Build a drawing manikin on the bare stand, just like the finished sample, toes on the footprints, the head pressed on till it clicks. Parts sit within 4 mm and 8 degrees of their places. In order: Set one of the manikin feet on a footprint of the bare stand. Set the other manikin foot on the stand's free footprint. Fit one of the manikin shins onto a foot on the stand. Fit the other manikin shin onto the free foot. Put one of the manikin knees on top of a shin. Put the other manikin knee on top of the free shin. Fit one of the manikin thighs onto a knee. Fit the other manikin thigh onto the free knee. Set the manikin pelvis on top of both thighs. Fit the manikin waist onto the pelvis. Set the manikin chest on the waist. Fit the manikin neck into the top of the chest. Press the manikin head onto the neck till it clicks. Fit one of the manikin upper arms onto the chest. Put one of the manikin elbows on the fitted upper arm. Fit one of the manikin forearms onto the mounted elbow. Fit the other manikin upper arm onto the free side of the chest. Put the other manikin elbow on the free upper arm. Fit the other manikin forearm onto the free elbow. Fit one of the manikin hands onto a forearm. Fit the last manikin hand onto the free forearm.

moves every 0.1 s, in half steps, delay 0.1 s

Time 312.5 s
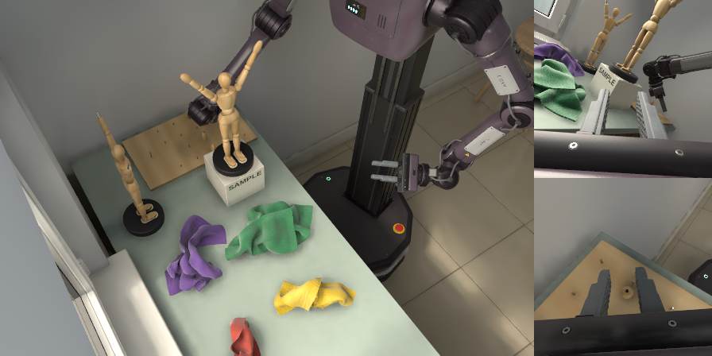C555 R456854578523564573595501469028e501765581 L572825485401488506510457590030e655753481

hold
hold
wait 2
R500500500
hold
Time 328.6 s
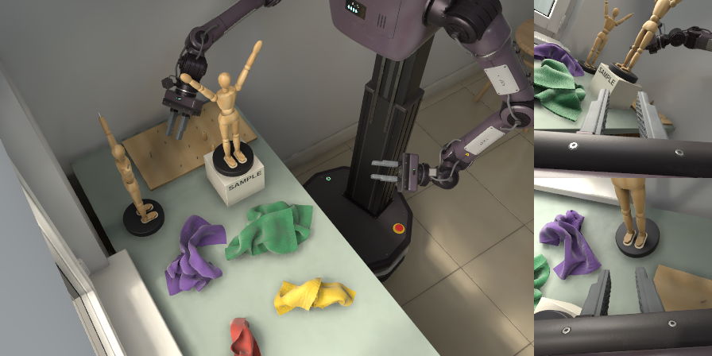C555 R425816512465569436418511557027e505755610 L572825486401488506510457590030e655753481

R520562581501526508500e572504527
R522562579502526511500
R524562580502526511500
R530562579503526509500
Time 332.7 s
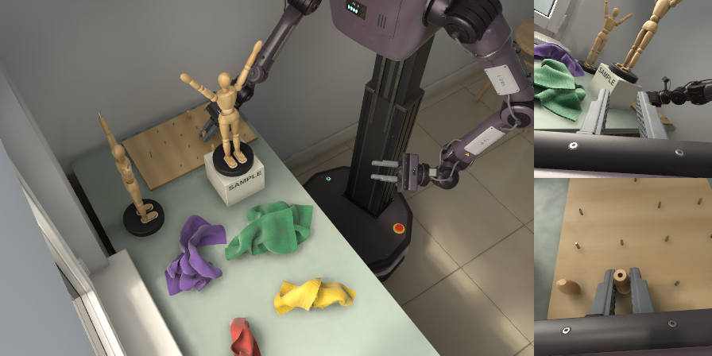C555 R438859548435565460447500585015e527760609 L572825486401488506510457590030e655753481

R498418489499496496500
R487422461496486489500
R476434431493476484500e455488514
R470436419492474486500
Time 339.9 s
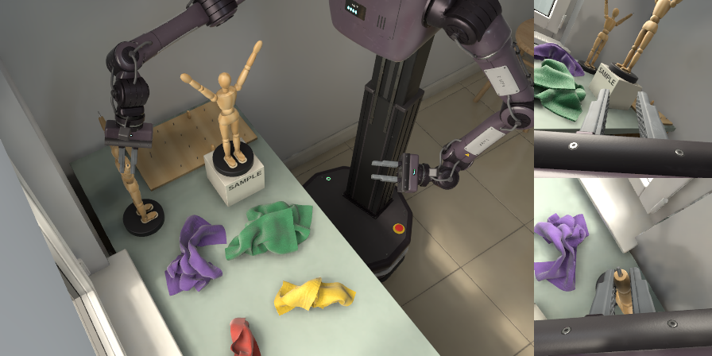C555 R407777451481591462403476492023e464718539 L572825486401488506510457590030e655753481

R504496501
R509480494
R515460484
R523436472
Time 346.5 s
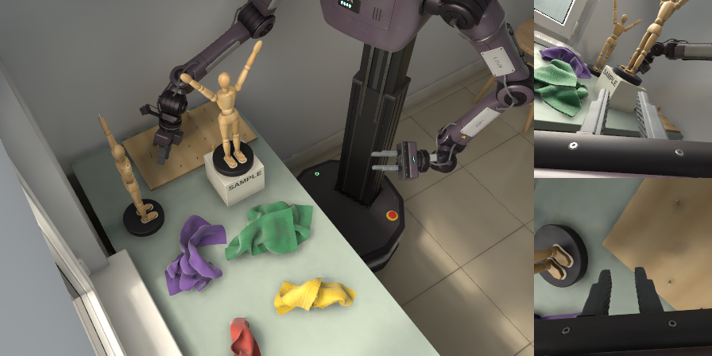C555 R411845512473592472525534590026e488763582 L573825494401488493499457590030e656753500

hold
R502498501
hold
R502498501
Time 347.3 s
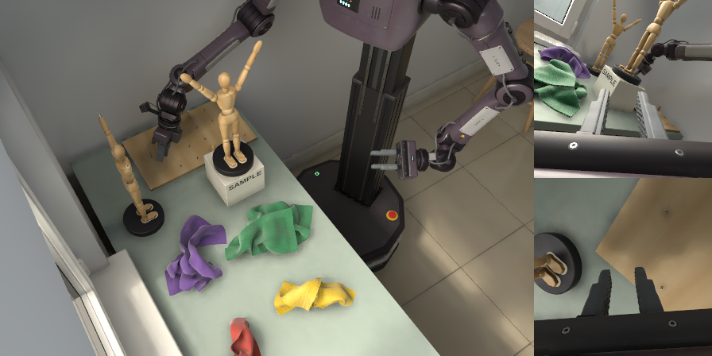C555 R409847516471593476528532591026e488763584 L573825495401488493499457590030e656753500

R486514577524522505500
R490510581525524508500
R493506582524524510500
R498502581522524509500
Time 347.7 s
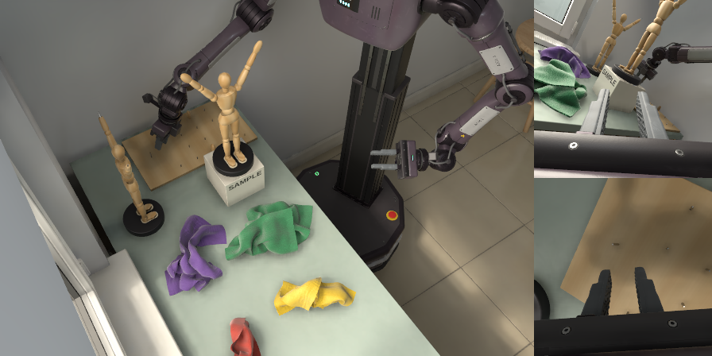C555 R406850535464593501545516588026e487762590 L573825495401488493499457590030e656753500

R504500581522524509500
R509498578522524511500
R515496578522524511500
R525496575522526511500
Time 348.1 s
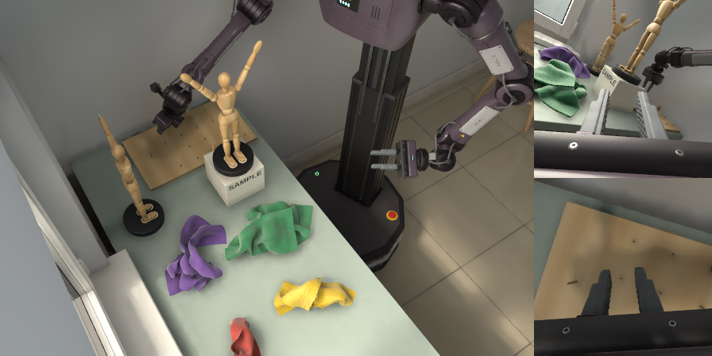C555 R407850553460588524560506580026e487760597 L573825495401488493499457590030e656753500

R532496571519528512500
R540496567517528512500
R548498561515528511500
R554502555514528509500
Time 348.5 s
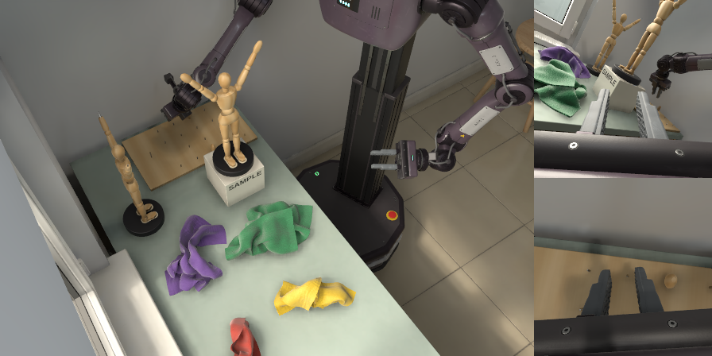C555 R413849567459581542573501568026e488759601 L573825495401488493499457590030e656753500

R546508540511524505500
R535516523507516504500
R520512510506508502500
R507504504502504501500
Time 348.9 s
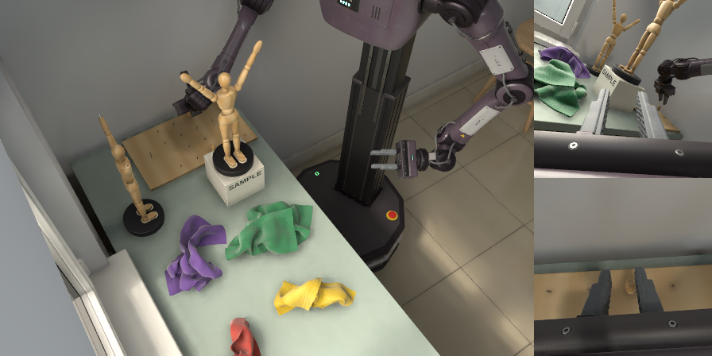C555 R423852576464575556584500554026e489759602 L573825495401488493499457590030e656753500

R502500501
hold
hold
R502510501
R499526502e505510476
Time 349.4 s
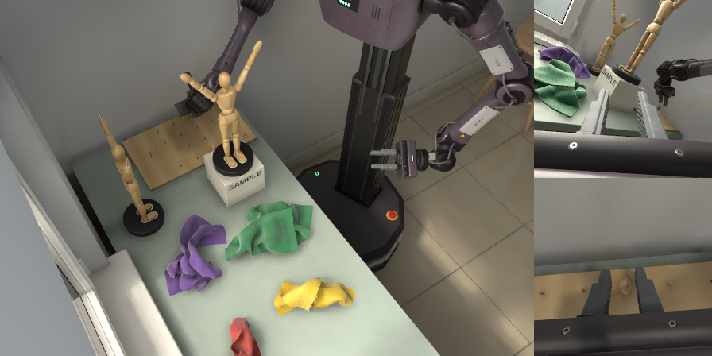C555 R424853576465575556585500553026e489759601 L573825495401488493499457590030e656753500

R500534500
R502532501
R502528501500498500500
R501524503
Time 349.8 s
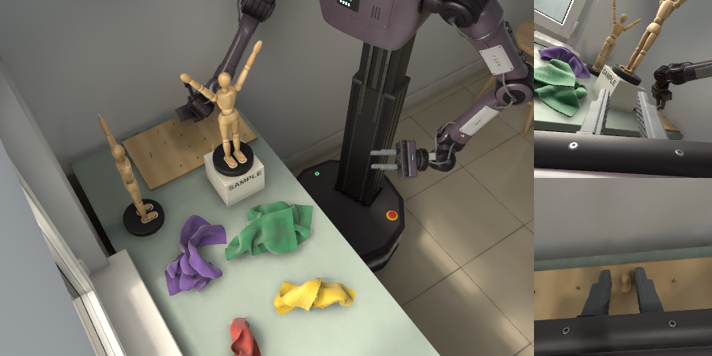C555 R423859576465575556585500553026e489761596 L573825495401488493499457590030e656753500

R504516501500500500500
hold
R500500500
R499498502500500500482
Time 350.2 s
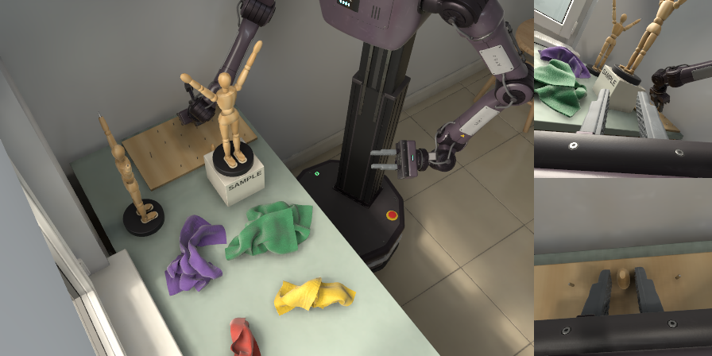C555 R424863576464574557585500553026e489762593 L573825495401488493499457590030e656753500

hold
hold
hold
hold
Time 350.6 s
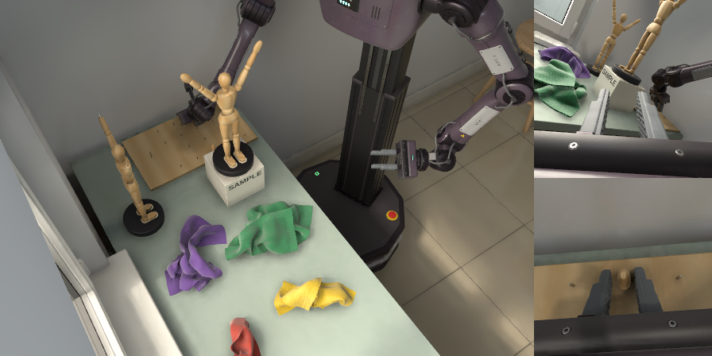C555 R423863576465574557585500553018e489762593 L573825495401488493499457590030e656753500

R502500501
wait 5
R501500503
hold
hold
R501480503
R499454502
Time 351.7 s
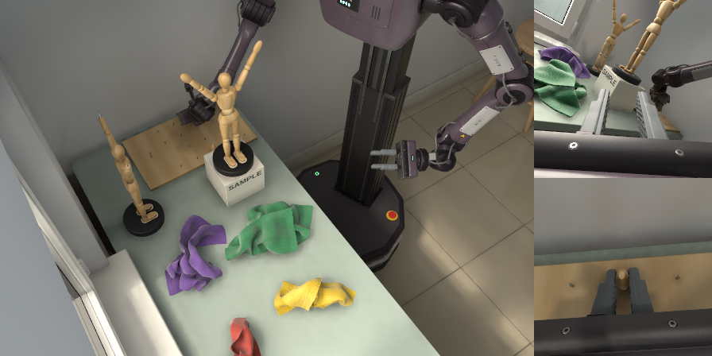C555 R424863576465574557585500553013e489761595 L573825495401488493499457590030e656753500

R496426499
R492408491
R477406474499502497500
R461414456497504495500
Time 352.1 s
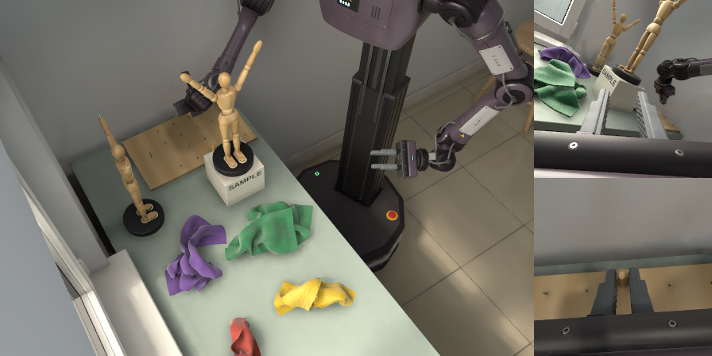C555 R422846574465575556585500553013e488757604 L573825495401488493499457590030e656753500

R446422443495506496500
R441430442495508496500
R438434443493508496500
R438434445493508496500
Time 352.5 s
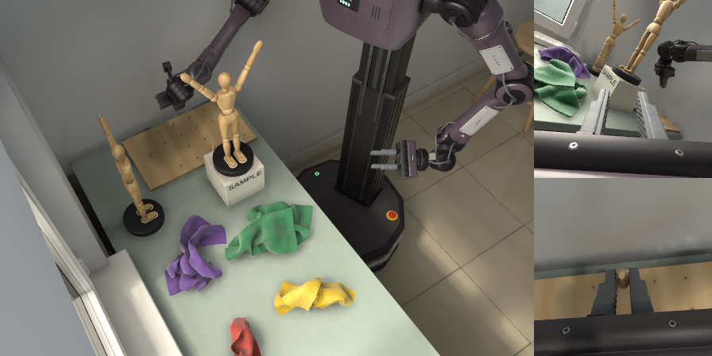C555 R411831564469578555587499550013e484758598 L573825495401488493499457590030e656753500

R439432446490508497500
R439432446490508497500
R442430444490508497500
R447428442489508496500
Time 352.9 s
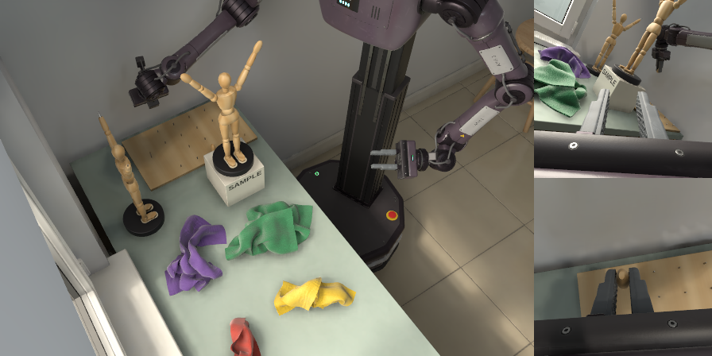C555 R397816551475582552590499544013e475756584 L573825495401488493499457590030e656753500

R451426441487506494500
R454424440487504494500
R460420439485502495500
R465418437485500495500
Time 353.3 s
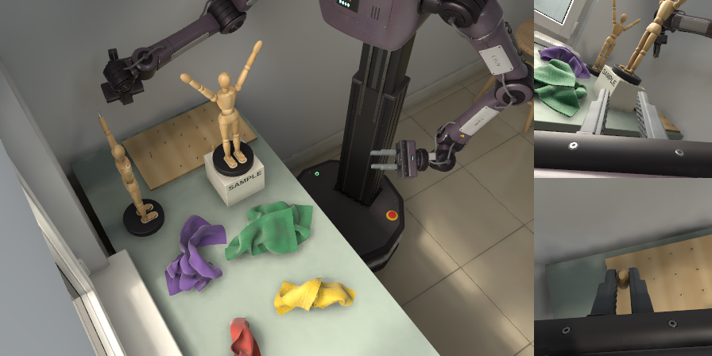C555 R385800538482587545592499540013e466749570 L573825495401488493499457590030e656753500

R472416437485498493500
R476414436484496491500
R482414436484494491500
R487412435483492493500
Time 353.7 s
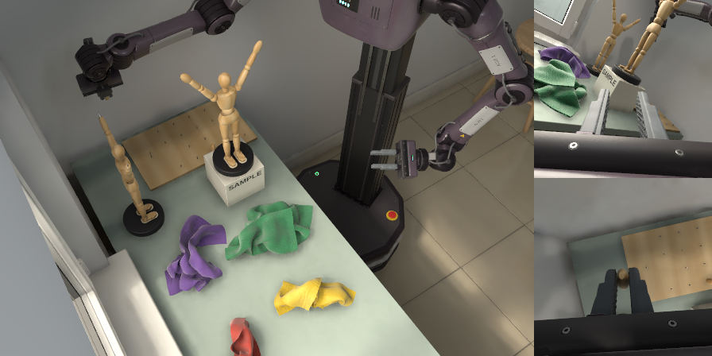C555 R377780521487594532591498542013e458735554 L573825495401488493499457590030e656753500

R494412433482488492500
R499414435483488493500
R507432437487490496500
R512456443488490498500
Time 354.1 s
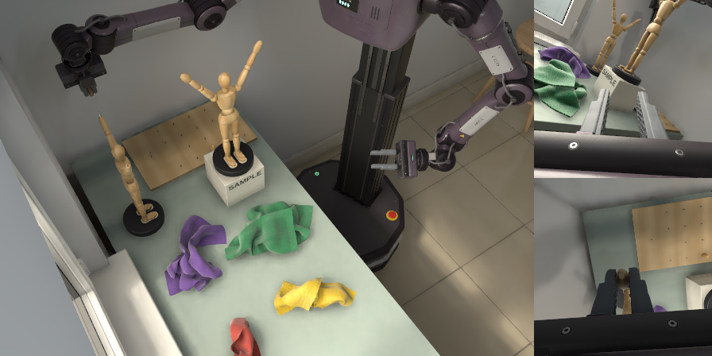C555 R376763508491597521587498549013e456725546 L573825495401488493499457590030e656753500

R512492460
R512520476496498499500
R507520492
hold
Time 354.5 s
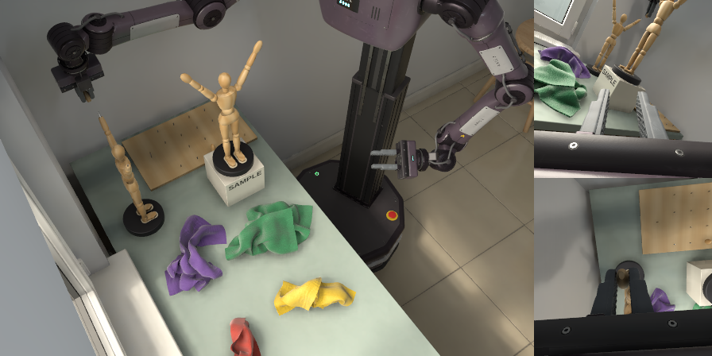C555 R378760498491598515585500553013e456721541 L573825495401488493499457590030e656753500

hold
hold
hold
R504498501
R504496501
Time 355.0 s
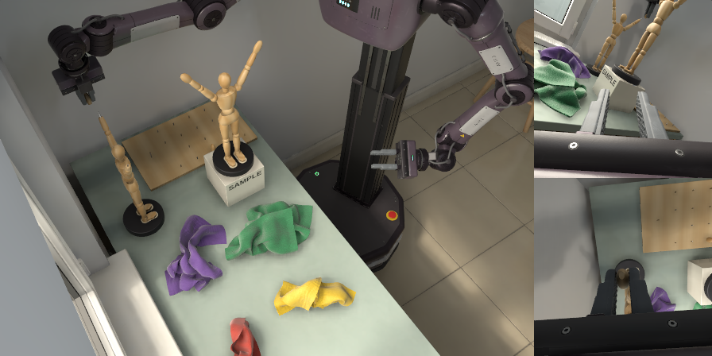C555 R378761498491599514585500553013e457721541 L573825495401488493499457590030e656753500

R506496502
hold
hold
hold
R516504495
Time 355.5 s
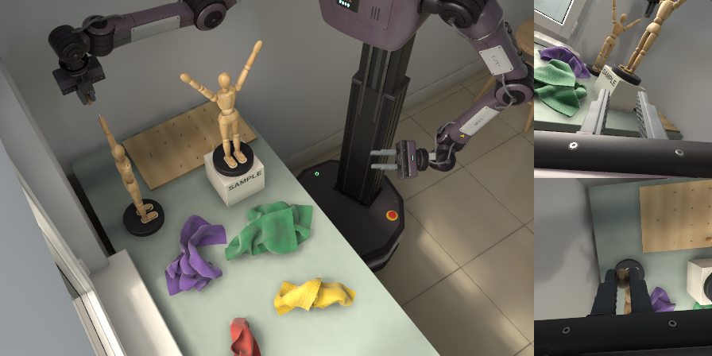C555 R378761498491599514585500553013e457721541 L573825495401488493499457590030e656753500

R526512489497500501500
R524516489
R515514492
R508512494
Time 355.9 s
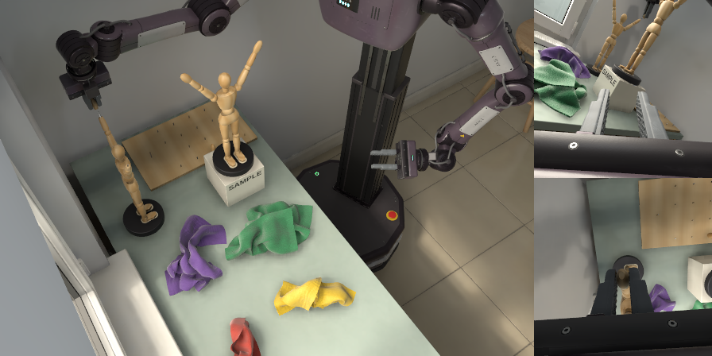C555 R382764495491599513585501553013e459726541 L573825495401488493499457590030e656753500

R506510494
R506510495
R508510496499500502500
R508510496
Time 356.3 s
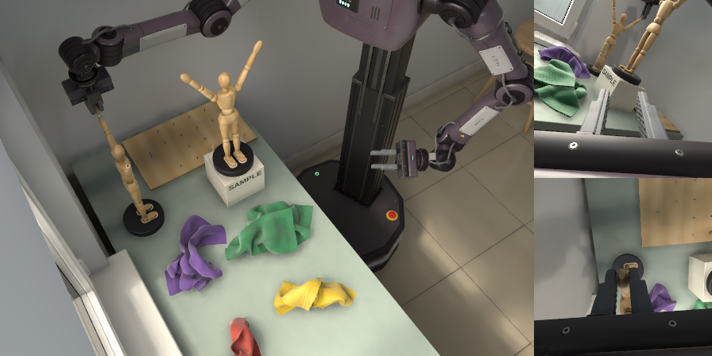C555 R383767494490599513585501553013e460727541 L573825495401488493499457590030e656753500

R506508495
R504504499
hold
hold
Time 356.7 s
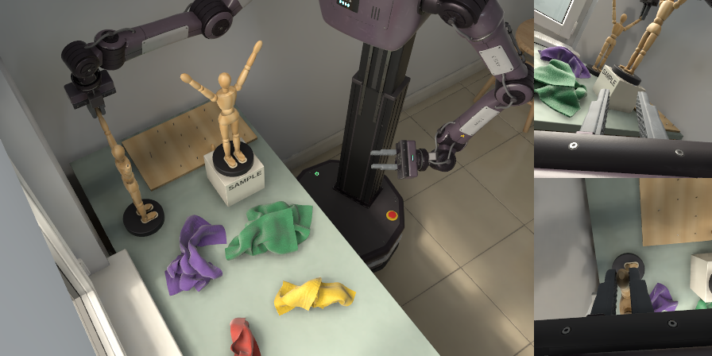C555 R383768493490599513585502553013e460728540 L573825495401488493499457590030e656753500

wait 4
R503498503500500500510
R503498505500500500508
hold
R501498503
hold
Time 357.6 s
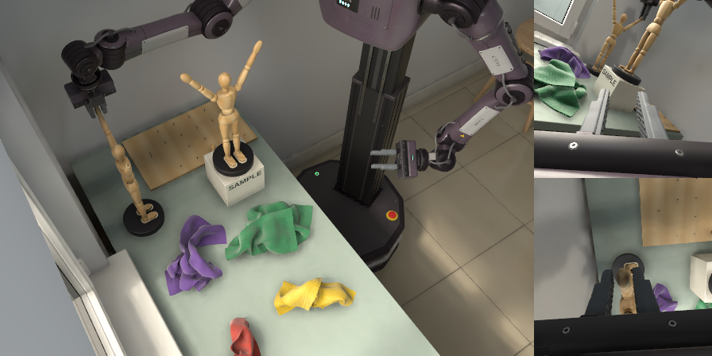C555 R383769493490599513585501553021e460728541 L573825495401488493499457590030e656753500

hold
R500488506
R495472515
R494454525
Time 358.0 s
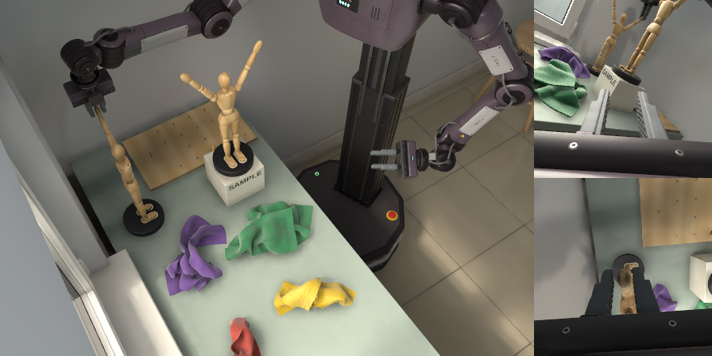C555 R382766494490599513585501553021e460727541 L573825495401488493499457590030e656753500

R496442532
R501460542499500504500
R507498557498500508500
R511538566499498510500
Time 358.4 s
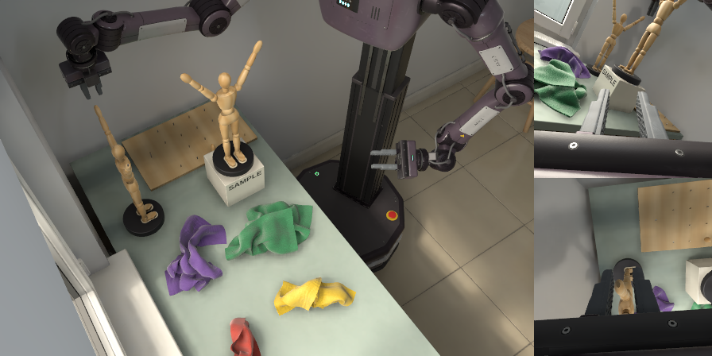C555 R382759504487598512585505553021e460733547 L573825495401488493499457590030e656753500

R509564566499498510500
R518578558497498510504
R533580548497496510500
R552578535498496508500
